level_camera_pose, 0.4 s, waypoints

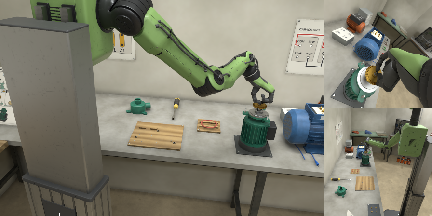R 446 551 1118, 0 100 -1, 99 0 -16, 0, tips 11 37 107, 23 53 109, 7 45 74, -10 41 66. Base. Camera 767, 1 46 89, 100 -2 0
R612638529500600499599500484000t500500500i500500500m500500500r500500500 B500500500

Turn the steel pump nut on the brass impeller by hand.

R611638530500600500599500483000t508504497i497495497m500499499r500500499
